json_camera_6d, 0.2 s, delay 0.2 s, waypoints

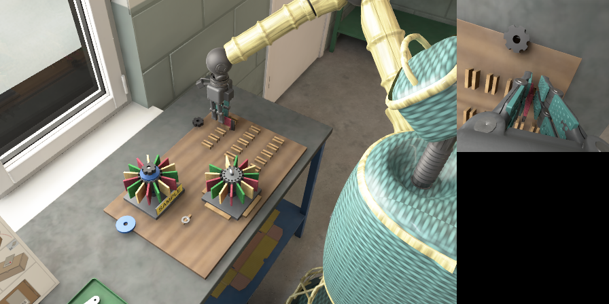R -30 -135 1486, 0 69 73, 57 -59 57, 15. Camera 1046, 0 -69 -73
{"arm": {"position": [-0.030, -0.135, 1.486], "rotation": [-0.819, -0.418, 0.392, 0.573, -0.593, 0.565], "gripper": 0.015}}

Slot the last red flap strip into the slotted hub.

{"arm": {"position": [-0.029, -0.127, 1.494], "rotation": [-0.818, -0.416, 0.397, 0.576, -0.593, 0.563], "gripper": 0.015}}
